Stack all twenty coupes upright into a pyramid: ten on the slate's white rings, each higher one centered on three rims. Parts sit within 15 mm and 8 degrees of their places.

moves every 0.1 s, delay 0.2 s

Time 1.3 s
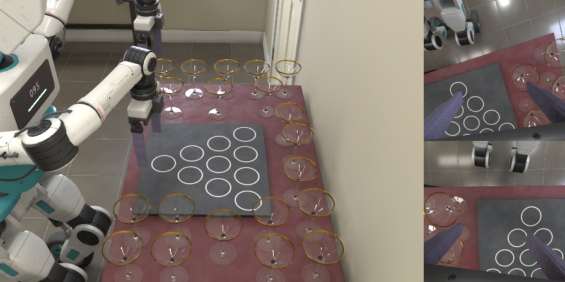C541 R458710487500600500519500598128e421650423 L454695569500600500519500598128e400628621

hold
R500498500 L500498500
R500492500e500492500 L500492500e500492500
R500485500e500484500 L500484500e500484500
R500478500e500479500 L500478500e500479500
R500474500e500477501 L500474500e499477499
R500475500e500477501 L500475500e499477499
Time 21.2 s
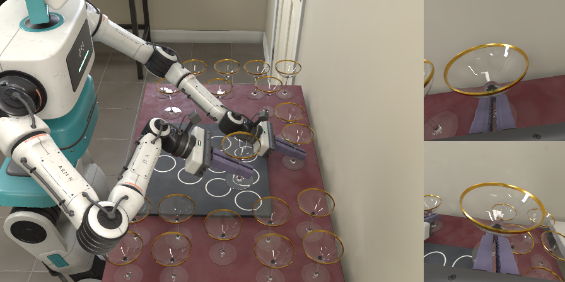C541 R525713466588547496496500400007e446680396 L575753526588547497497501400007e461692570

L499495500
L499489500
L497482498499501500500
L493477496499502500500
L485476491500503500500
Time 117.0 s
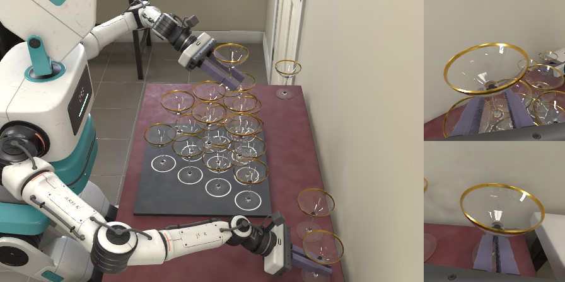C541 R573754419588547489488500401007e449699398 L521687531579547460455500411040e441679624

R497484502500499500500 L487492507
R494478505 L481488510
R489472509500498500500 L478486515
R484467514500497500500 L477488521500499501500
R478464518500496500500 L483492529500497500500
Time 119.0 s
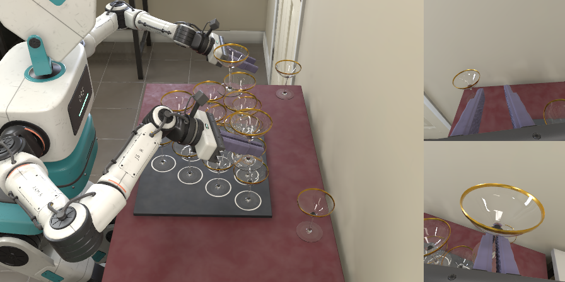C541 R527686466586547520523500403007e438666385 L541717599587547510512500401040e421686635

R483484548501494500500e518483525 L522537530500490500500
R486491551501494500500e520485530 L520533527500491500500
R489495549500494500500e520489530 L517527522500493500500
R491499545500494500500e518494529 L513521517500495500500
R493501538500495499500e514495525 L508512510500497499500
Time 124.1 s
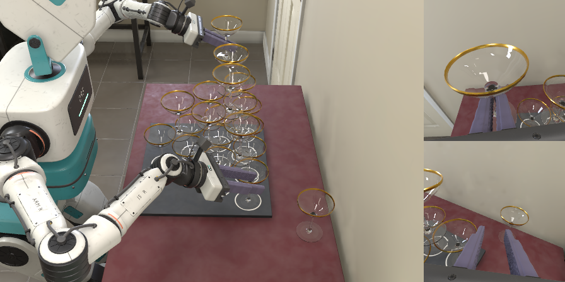C541 R533721458584547528532500405040e432682379 L517687582588547502502501400007e414678638

R529532485 L466478458500515500500e495491501
R526527487 L468481454500517500500
R521520489 L472484452499519500500
R516513493 L476489450499519500500
R508507497 L481494450500519500500
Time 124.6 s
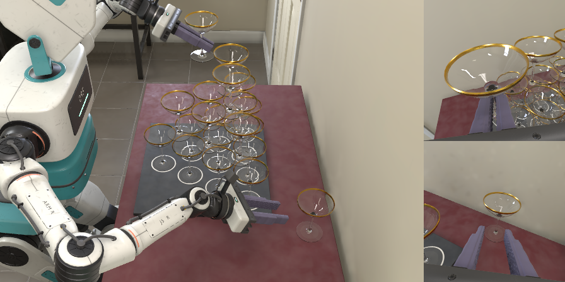C541 R548737450584547528531500405040e437689383 L498676559585547477473500404007e413674638

L485497450500519500500
L489501451499519501500
L493504452499519501500
L497507456499517500500e521500491
L500508461500515499500
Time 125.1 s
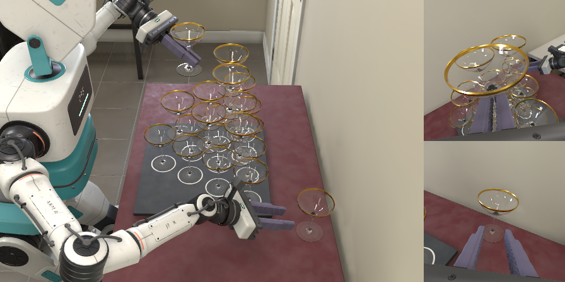C541 R550739449584547527531500405040e438689384 L490675533571548449442500419007e424673634

L502507470500512499500
L502506479499508500500
R500500500 L501503489
L500501497500501500500
hold
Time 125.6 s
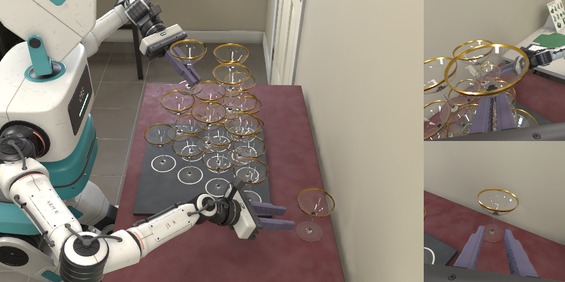C541 R550739449584547527531500405040e438689384 L490679518561547436427500431007e433674629

hold
R514508505 L506503499
R529516510 L511508498
R538523514 L514513498
R541524515 L512514498
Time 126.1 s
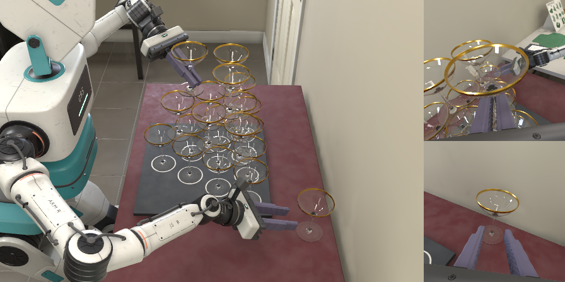C541 R556742451584547527531500405040e442691388 L493680518561547436427500431007e434675629

R537522514 L508512498
R531518511 L505511499
R520512507 L501507499
R511506504 L500504500
R505502501
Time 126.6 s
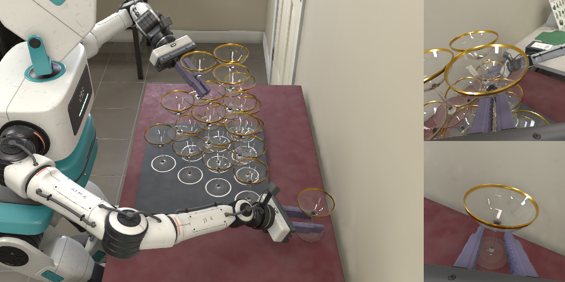C541 R574753457584547528531500405040e455695406 L497687517561547436427500431007e435678628

hold
hold
R500500501500500500460 L500500500500500500533
hold
hold
hold
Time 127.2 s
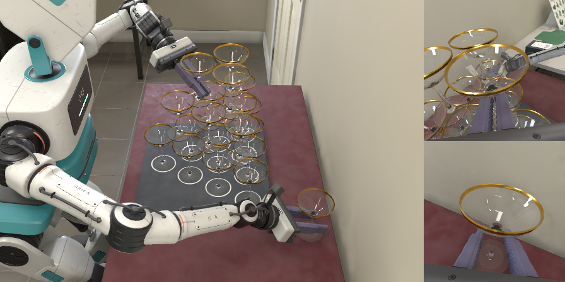C541 R575753458584547527531500405040e456695408 L497687517561547436427500431007e435678628

hold
hold
R500499500 L500500501
R499495500 L497498504
R499489500 L493495507
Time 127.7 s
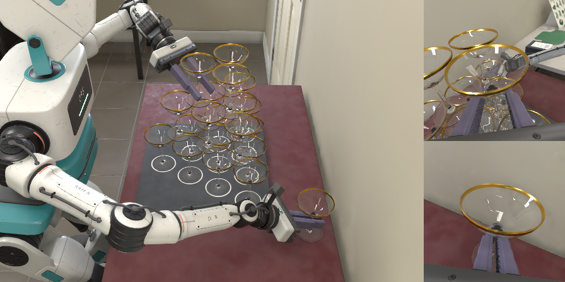C541 R575753458584547527531500405007e456695408 L497687517560547436427500431040e435678628

R499480502500499500500 L487490512
R498474504500497501500 L484488517
R497465506500496500500 L483487522500498500500
R495459508500496500500 L485487526500496500500
R492455511500496500500 L492492529500493500500
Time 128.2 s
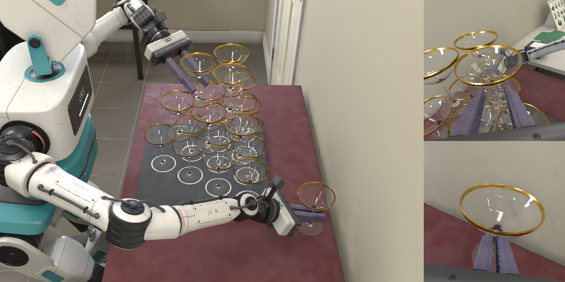C541 R575744459583547530534500406007e456685405 L491683523561547436428500431040e425676634

R491451514500495500500e497456500 L501497531500489500500
R489451515500495501500 L509498533500486500500
R488451516500496501500e493460502 L515498535500484500500
R487452517499497500500e492473498 L516499535500482500500
R486453517500498500500e491476498 L516500534500482500500
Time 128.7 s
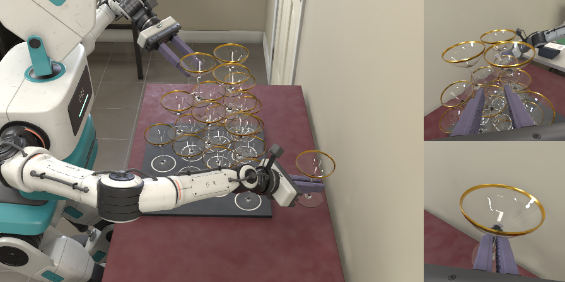C541 R570718466580547537541500409007e454662405 L491679540572547449442500418040e413676638

R486453518501498500500e491475501 L515501534500482500500
R485452519500498500500 L514502535500482500540
R485453519500498500500 L513502534501482500540
R485453519500498500500 L511503534501482500540
R484454519500498500500e492480504 L511504534500482500540
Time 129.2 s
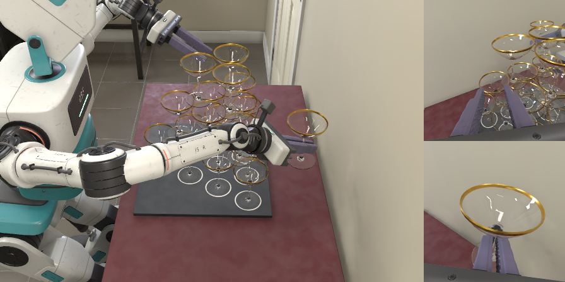C541 R563692476579547539545500411007e449649405 L500680559585547475472500404040e413676638

R482455520500498500500e492479506 L511504534500482500540
R481456521500498500500e492480508 L511503532500483500540
R480458522e491481509 L510503530500484500540
R478459524e491480511 L508502525500487500540
R475462525e490478513 L506501518501490500520
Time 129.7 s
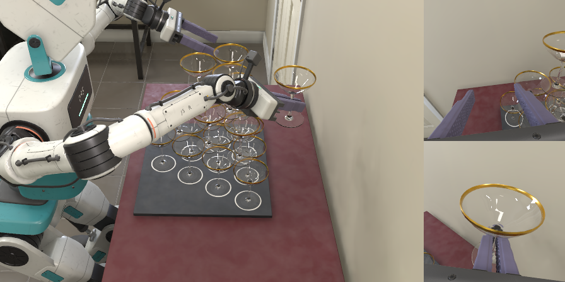C541 R553668487577547542548499412007e444638409 L506682577588547504505500400098e416677637

R472466527500501500500 L503501509
R470471529500502500500
R466478531500503500500 L500499500500500500500
R464484532500503500500e483476520 L500499500
R463491533500503500500e482477521
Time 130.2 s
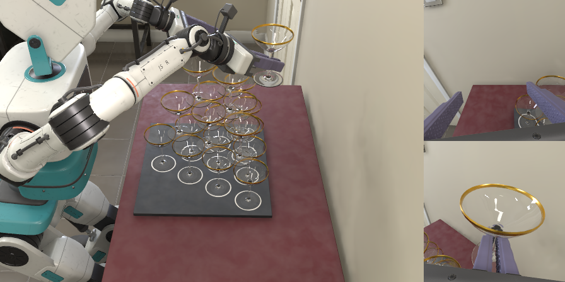C541 R539650502578547540546499411007e438626417 L508682583587547515517500401128e419677636

R463497533500503500500e484480522
R465501530500502500500e485484521
R469503527500502500500 Le497497501
R476503521
R483502515500501500500
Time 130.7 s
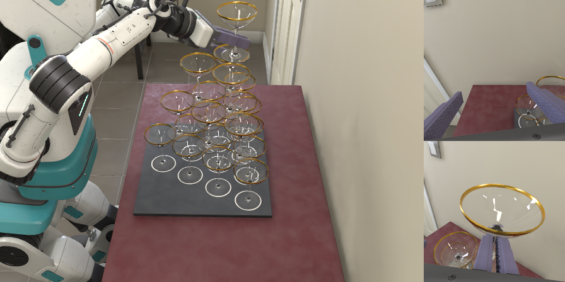C541 R519647519581547536541499409007e429616430 L508682583587547515517500401128e418676637

R492501507
hold
hold
hold
R500499500
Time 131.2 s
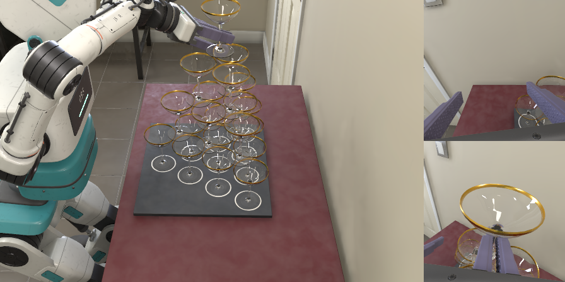C541 R513648525581547535540499408007e428614433 L508682583587547515517500401128e418676637

hold
R500499500
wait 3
R499504500501501500500
R499508500
R500511499
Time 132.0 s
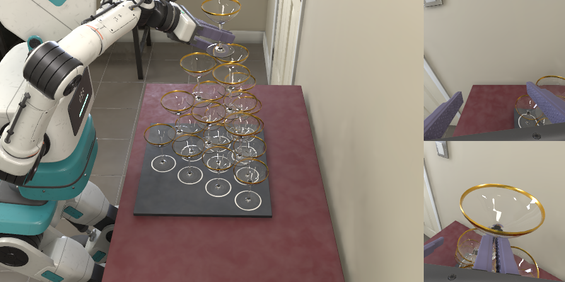C541 R513648525581547535539500408007e428614433 L508682583587547515517500401128e418676637

R500513499
R499513500500500501500
R499510500
R500508500e499498502
R500505500500500500533
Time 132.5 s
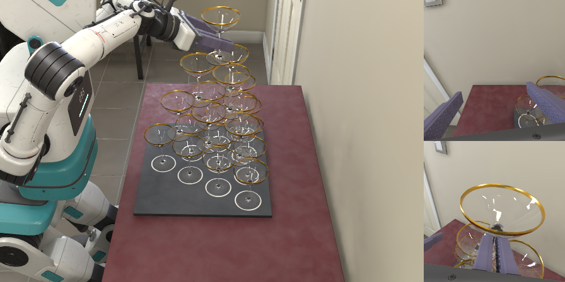C541 R513654525581547534539500408007e429615433 L508682583587547515517500401128e418676637

hold
hold
R500500500
hold
hold
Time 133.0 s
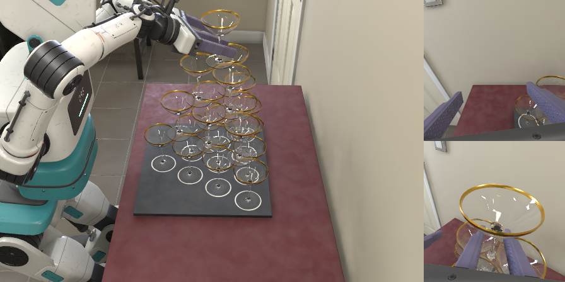C541 R513656525581547534539500408040e428614433 L508682583587547515517500401128e418675637

R499500500
R496498498
R490494495
R483490492
R478488489e490498484
R475487483500501500500e495503477
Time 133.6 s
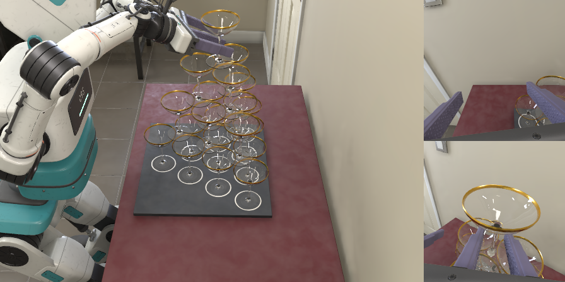C541 R509653523581547534539500408040e425613430 L508682583587547515517500401128e418675637

R475488477500503500500e499506474 L500500500
R482493468500506500500e498506474
R489500460500509500500e498508473
R498506452500512501500
R505510446500513501500
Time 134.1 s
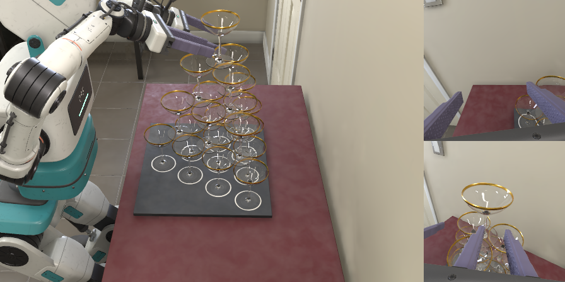C541 R497649508584546528531500405040e423616416 L508682583587547515517500401128e418675637

R509513444499514501500e500514473
R512514444499514500540
R514516445500515500540
R515515446500515500540
R515515446500514500540
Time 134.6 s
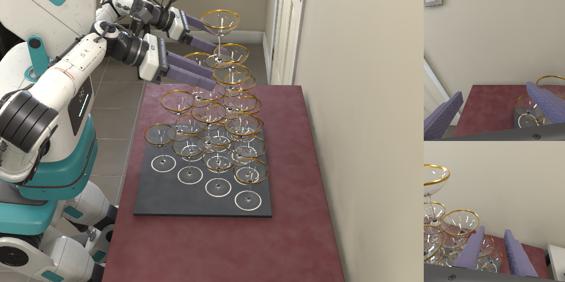C541 R502656478588547506506501400040e421623402 L508682583587547515517500401128e418676637

R515516447500514501540e496511483
R514515452499513501540e496508488
R512511460499511500540
R509509469500509500540
R506507478500506500526
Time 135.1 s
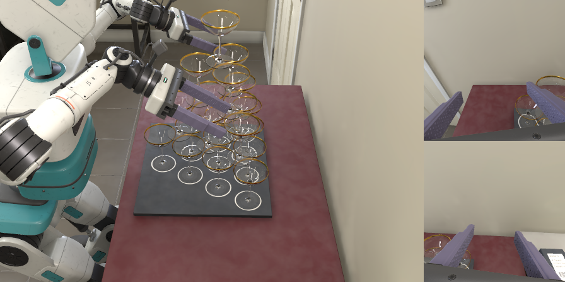C541 R509663451587547484482500402102e419629393 L508682583587547515517500401128e418676637

R503503488
hold
R500500500500501500500
hold
hold
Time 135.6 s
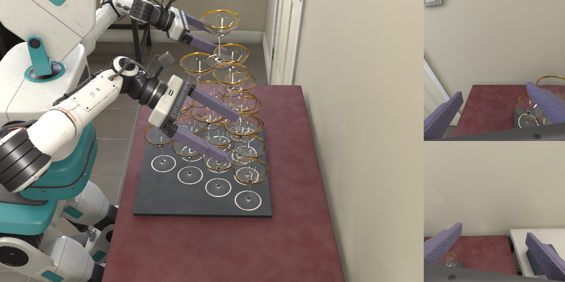C541 R511665445586547479476500403128e419631392 L508682583587547515517500401128e418676637

hold
hold
hold
hold
hold
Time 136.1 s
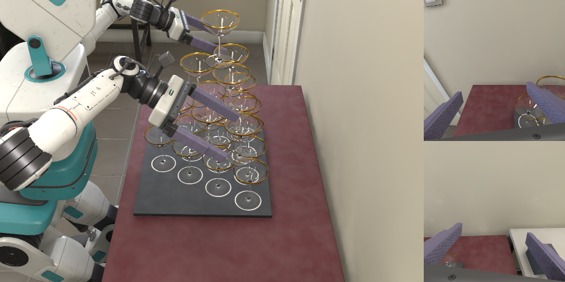C541 R511665445586547479476500403128e420631392 L508682583587547515517500401128e418676637

hold
hold
hold
